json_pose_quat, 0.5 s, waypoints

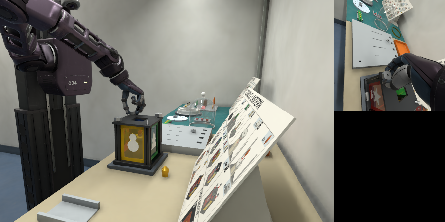R 412 0 134, 0 -7 -100, 51 86 -6, 18, tips 12 24 104, 20 55 105, 5 54 105, -8 33 51, -17 33 46. Base. Camera 900 -563 287, -51 84 -20, 85 52 2
{"arm": {"position": [0.412, 0.000, 0.134], "rotation": [0.009, 0.266, 0.963, -0.036], "gripper": 0.018, "thumb": [0.012, 0.024, 0.104], "index": [0.020, 0.055, 0.105], "middle": [0.005, 0.054, 0.105], "ring": [-0.008, 0.033, 0.051], "little": [-0.017, 0.033, 0.046]}, "base": [0.000, 0.000, 0.000]}

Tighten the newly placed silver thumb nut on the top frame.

{"arm": {"position": [0.413, 0.000, 0.134], "rotation": [0.021, 0.710, 0.703, -0.026], "gripper": 0.003, "thumb": [0.015, 0.038, 0.100], "index": [0.019, 0.048, 0.103], "middle": [0.005, 0.048, 0.103], "ring": [-0.009, 0.034, 0.048], "little": [-0.018, 0.034, 0.044]}}
